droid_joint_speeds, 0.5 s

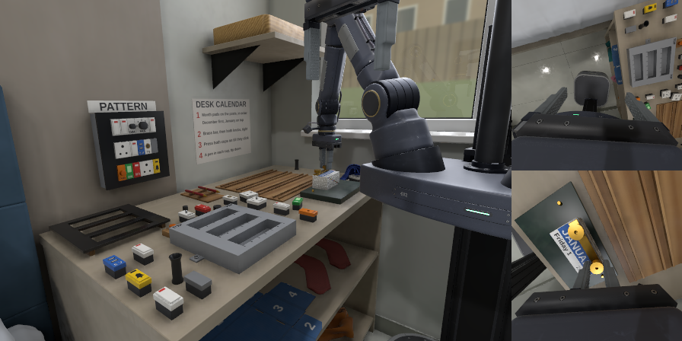R joints 107 15 1 123 14 23 -115, -25 -502 871, 0 0 -100, -7 -100 0, 23. L joints -42 36 -5 73 -13 84 41, 444 -35 1147, 0 0 -100, 0 -100 0, 110. Torso joints 553. Base. Camera 777 249 1093, -53 -82 -21, -84 54 -3

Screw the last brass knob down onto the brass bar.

[-0.39, 0.01, -0.45, 0.01, 0.30, 0.03, 1.65, 0.88, 0.00, 0.00, 0.00, 0.00, 0.00, 0.00, 0.00, 0.00, 0.000, 0.000, 0.000, 0.000]
